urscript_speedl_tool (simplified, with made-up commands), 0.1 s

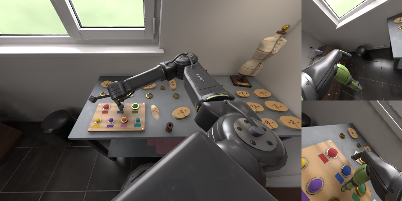R -182 472 378, 0 100 -1, -35 1 94, 96, tips 15 -11 123, 23 101 126, 6 105 125, -10 40 66, -22 39 60. L -572 161 13, 0 100 0, 57 0 -82, 96, tips 15 12 123, 21 -106 124, 4 -106 125, -13 -107 122, -28 -104 102. Base. Head -35 49. Camera 522, 0 76 65, 100 0 0

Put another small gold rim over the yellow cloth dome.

right: speedl(in_tool([0.018, 0.028, -0.054, 0.01, -0.01, -0.09]), a=5)
right: rq_move(49)
right: set_thumb([0.001, 0.028, 0.004])
right: set_index([0.000, 0.000, 0.000])
right: set_middle([0.000, -0.013, 0.001])
right: set_ring([0.000, 0.000, 0.000])
right: set_little([0.000, 0.000, 0.000])
left: speedl(in_tool([0.000, 0.000, 0.000, 0.00, 0.00, 0.00]), a=5)
left: rq_move(0)
left: set_thumb([0.000, 0.000, 0.000])
left: set_index([0.000, 0.000, 0.000])
left: set_middle([0.000, 0.000, 0.000])
left: set_ring([0.000, 0.000, 0.000])
left: set_little([0.000, 0.000, 0.000])
set_base([0.000, 0.000, 0.00])
set_head([0.00, 0.00])
